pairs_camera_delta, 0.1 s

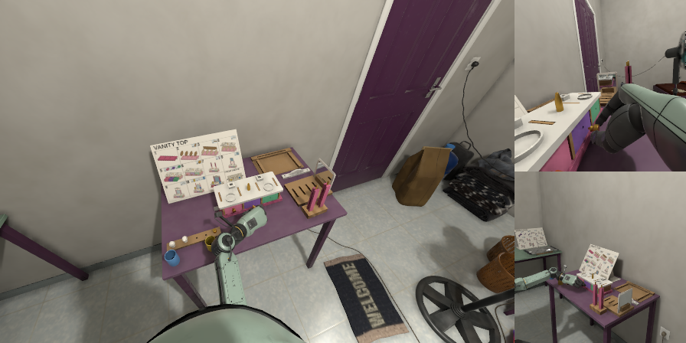R -10 175 908, 3 -7 100, 91 -41 -5, 4, tips 20 39 148, 22 71 150, 8 54 76, -14 51 67. Base. Head -23 43. Camera 805, 0 -73 -69

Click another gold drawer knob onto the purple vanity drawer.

position x=+0 y=+0 z=+0 rotation rx=+0.2 ry=+0.4 rz=+0.3 grip=-4 thumb thumb_x=+1 thumb_y=+10 thumb_z=-3 index index_x=+2 index_y=-8 index_z=-2 middle middle_x=+0 middle_y=-1 middle_z=+1 ring ring_x=+0 ring_y=-1 ring_z=+1 | head pan=+0.0 tilt=+0.1
